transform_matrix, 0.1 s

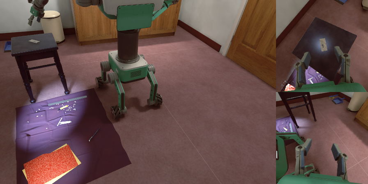R 344 -135 451, 40 71 -58, 79 -59 -18, 60. L 355 604 630, 41 38 -83, 68 -73 0, 70. Base. Camera -1211 550 1125, 68 -37 -63, -44 -89 5
right matrix: 0.470 0.788 0.398 0.344 0.384 -0.588 0.712 -0.135 0.795 -0.182 -0.578 0.451; gripper: 0.060
left matrix: 0.606 0.682 0.410 0.355 0.563 -0.731 0.385 0.604 0.562 -0.003 -0.827 0.630; gripper: 0.070
base: 0.000 0.000 0.000

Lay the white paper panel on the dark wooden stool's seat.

done
